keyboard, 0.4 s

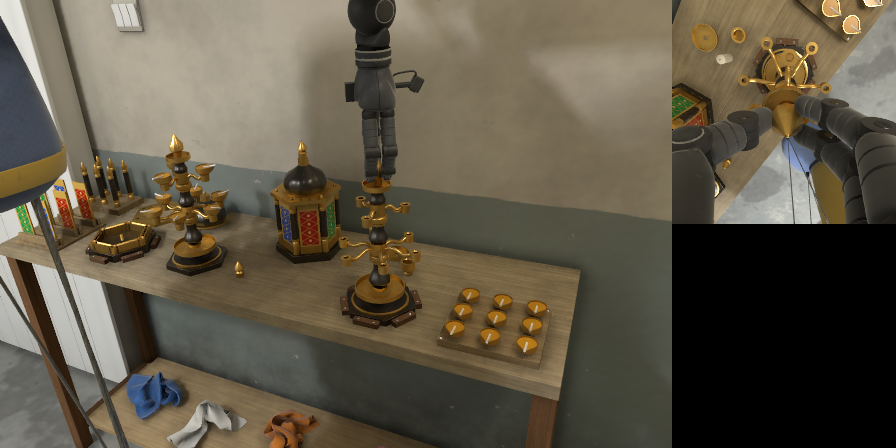R 53 346 937, 0 100 0, 9 0 -100, 17, tips 0 -21 176, 15 19 177, -15 20 178. Camera 643, -3 44 90, 100 6 0

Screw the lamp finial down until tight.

> d1 s1 e43 x15
